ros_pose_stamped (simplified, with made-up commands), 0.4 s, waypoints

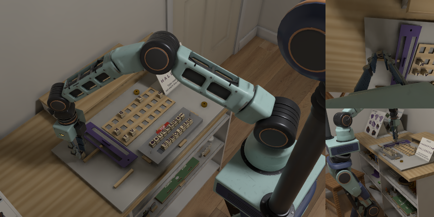R 578 301 60, 0 0 -100, 32 -95 0, 24. Base. Camera -126 626 1095, 44 -49 -76, -76 -65 -2
pose: {position: {x: 0.5776, y: 0.3008, z: 0.0600}, orientation: {x: 0.987, y: 0.164, z: 0.000, w: 0.002}}
gripper: {position: 0.0240}
base: {forward: 0.0000, left: 0.0000, turn_left: 0.000}

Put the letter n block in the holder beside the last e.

pose: {position: {x: 0.5779, y: 0.3006, z: 0.0540}, orientation: {x: 0.986, y: 0.164, z: 0.001, w: 0.001}}
gripper: {position: 0.0065}
base: {forward: -0.0001, left: -0.0001, turn_left: 0.000}
